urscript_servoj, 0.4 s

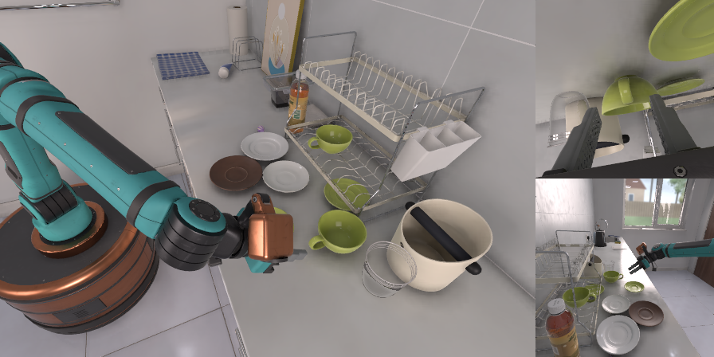R joints 11 23 83 57 54 -84, 987 -31 927, 56 58 -59, -72 69 0, 51. Camera 1044 -343 1388, -25 69 -68, 93 37 2
servoj([0.1987, 0.3994, 1.4481, 0.9948, 0.9506, -1.4708])
rq_move(137)

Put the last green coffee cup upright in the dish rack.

servoj([0.1870, 0.4101, 1.4449, 0.9980, 0.9372, -1.4709])
